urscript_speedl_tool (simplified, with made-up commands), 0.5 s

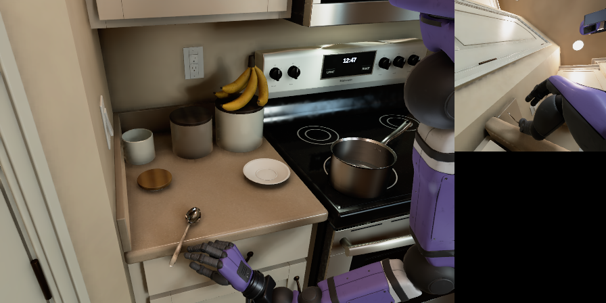R -81 607 561, -93 3 36, -9 -98 -16, 35, tips 15 22 122, 23 73 123, 7 73 123, -8 31 78, -18 32 70. Base. Camera 606, 0 50 87, 100 0 0

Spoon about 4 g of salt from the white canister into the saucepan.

speedl(in_tool([0.005, -0.020, 0.070, 0.00, 0.00, 0.04]), a=5)
rq_move(158)
set_thumb([0.000, 0.000, 0.000])
set_index([0.000, 0.000, 0.000])
set_middle([0.000, 0.000, 0.000])
set_ring([0.000, 0.000, 0.000])
set_little([0.000, 0.000, 0.000])
set_base([0.000, 0.000, 0.000])
